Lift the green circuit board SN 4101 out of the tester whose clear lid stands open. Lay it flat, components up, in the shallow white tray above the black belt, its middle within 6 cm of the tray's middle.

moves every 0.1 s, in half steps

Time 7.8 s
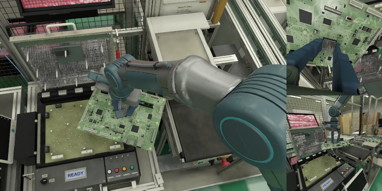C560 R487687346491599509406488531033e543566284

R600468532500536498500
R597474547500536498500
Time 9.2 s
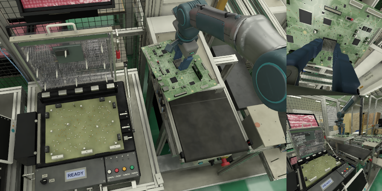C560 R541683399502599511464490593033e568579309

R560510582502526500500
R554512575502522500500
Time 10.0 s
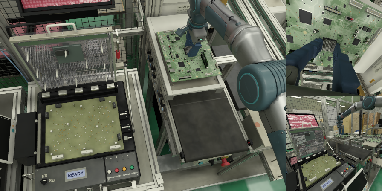C560 R556688421504599512480489597033e575607322

hold
hold
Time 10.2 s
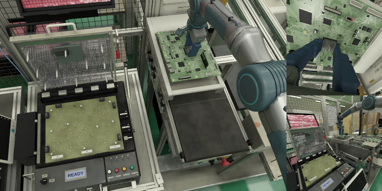C560 R555688421504599512480489597033e574607322

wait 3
R499496492
R499496490
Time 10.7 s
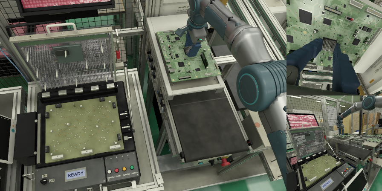C560 R555688421504599512480489597033e574607322

hold
hold
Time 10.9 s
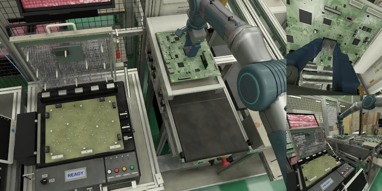C560 R555688421504599512480489597033e574606321

hold
R499506494498502502500
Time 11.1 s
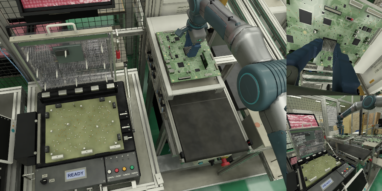C560 R555688421504599512480489597033e574606321

R497514494
R499516494
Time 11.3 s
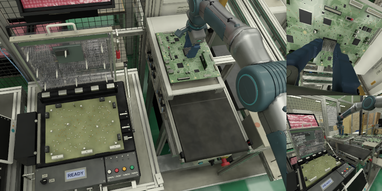C560 R555690421503599511481490598033e574608322

R499510494
R501506494
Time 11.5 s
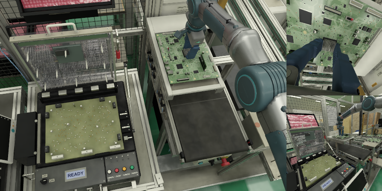C560 R555692421503599511481490598033e574609322

R501504494
R501500494
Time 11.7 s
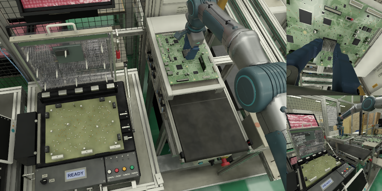C560 R555693421503599511481490598033e574609322

hold
hold
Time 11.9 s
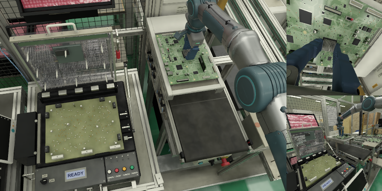C560 R554693421503599511481490598033e574609322

hold
hold
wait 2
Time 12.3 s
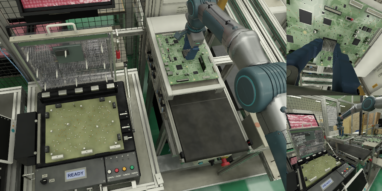C560 R555693421503599511481490598033e574609322

R501498494500500500510
R501498494500500500503
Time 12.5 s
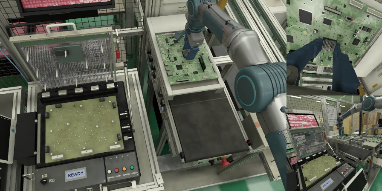C560 R555693421503599511481489598034e574609322

R501496494
R501488494
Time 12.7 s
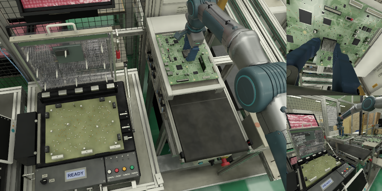C560 R555693421504599511481490598040e574609322

R502478496
R501456494
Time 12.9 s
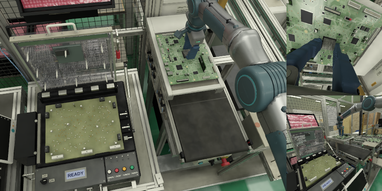C560 R555690421503599511481490598036e574608322

R503436490
R502416484
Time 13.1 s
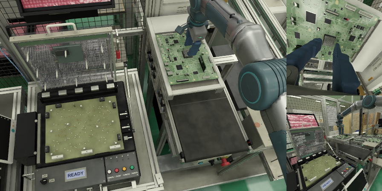C560 R555683420503599511481489598036e574604321

R504410480500500500540
R504414480500500500540
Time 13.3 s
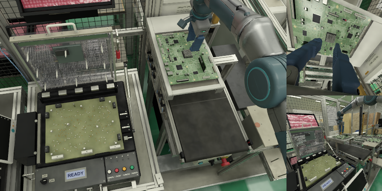C560 R555673418503599512481489598036e575597319

R506428479500500500540
R504448481498500500540
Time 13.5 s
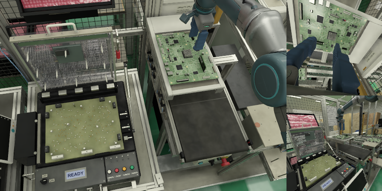C560 R555668417503599512481489598050e575592317

R503466488498500500540
R501484492500500500500
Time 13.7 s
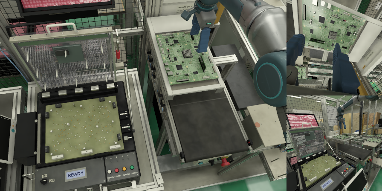C560 R555664416503599511481490598077e575590316

hold
hold
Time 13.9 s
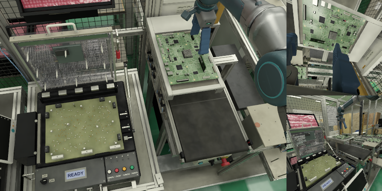C560 R555664416503599511481489598090e575589316

R502496496
hold
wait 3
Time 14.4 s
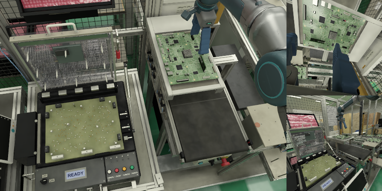C560 R556664416503599511481489598090e575589316

R502498498
hold
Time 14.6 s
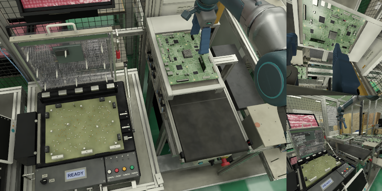C560 R556664416503599511481489598090e575589316

hold
hold
